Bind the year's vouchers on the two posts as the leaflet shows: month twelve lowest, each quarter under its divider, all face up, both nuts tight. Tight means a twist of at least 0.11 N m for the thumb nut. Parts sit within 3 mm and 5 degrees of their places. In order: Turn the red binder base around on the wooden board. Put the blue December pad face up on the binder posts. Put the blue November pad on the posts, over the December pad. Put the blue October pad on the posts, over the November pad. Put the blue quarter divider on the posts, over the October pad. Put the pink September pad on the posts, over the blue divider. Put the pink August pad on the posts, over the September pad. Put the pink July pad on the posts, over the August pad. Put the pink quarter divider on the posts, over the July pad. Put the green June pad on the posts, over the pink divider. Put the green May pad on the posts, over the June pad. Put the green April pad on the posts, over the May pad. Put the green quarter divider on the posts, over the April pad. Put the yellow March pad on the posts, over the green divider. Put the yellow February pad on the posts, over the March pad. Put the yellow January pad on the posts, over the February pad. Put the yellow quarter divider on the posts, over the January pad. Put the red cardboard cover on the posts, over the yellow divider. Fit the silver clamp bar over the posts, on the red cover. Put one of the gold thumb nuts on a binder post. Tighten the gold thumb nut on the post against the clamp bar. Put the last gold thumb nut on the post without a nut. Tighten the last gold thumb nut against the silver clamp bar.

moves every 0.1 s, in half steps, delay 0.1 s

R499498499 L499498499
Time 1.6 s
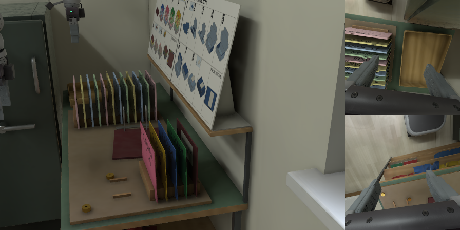C522 R388601502501600500481500598094e357481507 L401588669500600500482500598094e353489638

B504498501
B514491502
B526483504
B536476506
B544472507
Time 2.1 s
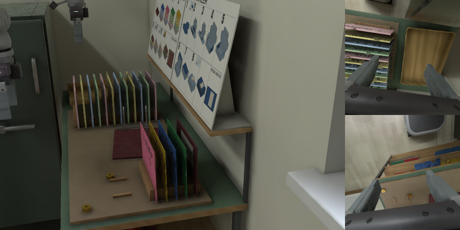C522 R399600498501600500480501598094e369481503 L410587666501600500481500598094e364490634

B547470508
B545472507
R494498503 B539476506
B529481505
B517489503
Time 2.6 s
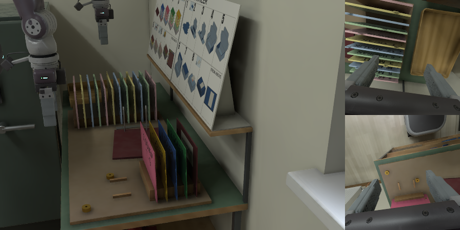C522 R427601491500600500478500597094e394481495 L434588658500600500478500598094e386489626

hold
hold
hold
hold
hold
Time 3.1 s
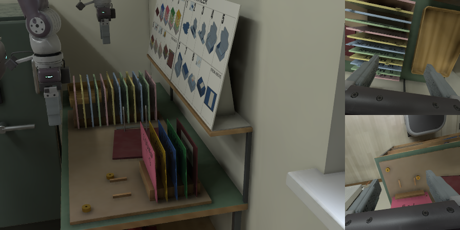C522 R426600491501600500478500597094e396481495 L433587658500600500478500598094e388489626

L503500497
hold
hold
hold
hold
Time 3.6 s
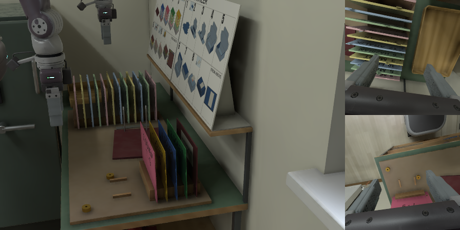C522 R427601491501600500478500597094e396481495 L434587658500600500478500598094e388489626

hold
R499498499e493504501 L499496499e497506497
Re483508502 L499496499e493512495
Re479512503 Le492516494
R499498499e480512502 Le493516495
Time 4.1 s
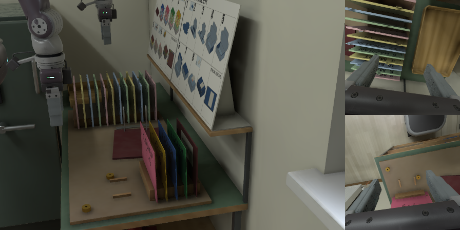C522 R427601491501600500478500597094e393482495 L434587658500600500478500598094e387492625

Re486512502 L497498500e494514497
R500500500 L499500499e499510499
hold
hold
hold
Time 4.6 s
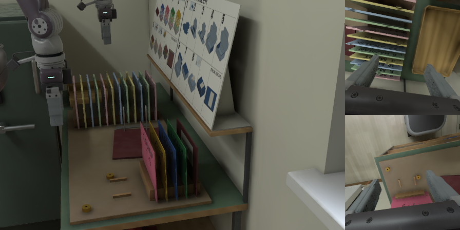C522 R427601491501600500478500597094e391484495 L434588658500600500478500598094e386493624

R497500500 L500498500501500499460
R502502511500494500500 L512498505505498493460
R510506526501488499500 L529496511509496483460
R519512551503478497500 L557488521519492467461
R529518574503470497500 L583478530527488452500
